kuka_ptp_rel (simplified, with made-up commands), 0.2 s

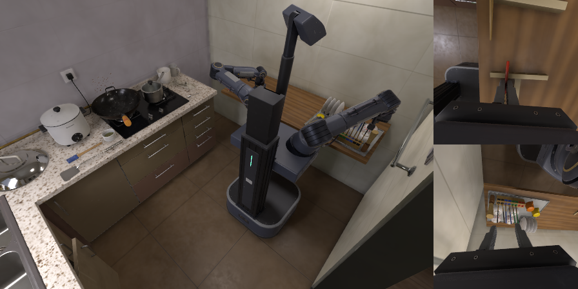R joints 2 -51 -20 119 -15 76 -41, 189 -370 1048, 53 13 -84, -24 97 0, 40. L joints 86 58 84 122 97 -80 124, 334 360 761, 0 0 -100, 100 -1 0, 4. Torso joints 421. Base. Camera -914 -439 1782, 49 50 -72, 69 -73 -3

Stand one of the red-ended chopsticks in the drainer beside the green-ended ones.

R: PTP_REL {A1 0.00, A2 0.00, A3 0.01, A4 -0.05, A5 0.01, A6 0.05, A7 -0.01}
L: PTP_REL {A1 0.25, A2 -0.56, A3 1.40, A4 0.00, A5 1.15, A6 -0.82, A7 -0.16}
L: GRIP(0.0)
